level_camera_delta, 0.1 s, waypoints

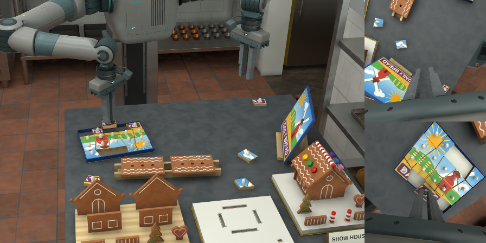R -229 987 1628, 0 100 0, -59 0 -81, 11. L 241 809 1651, 0 100 0, -68 0 74, 22. Base. Camera 1048, 2 52 85, 100 -3 0

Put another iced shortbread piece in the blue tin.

R500515500500501499498 L501500500 B500500500
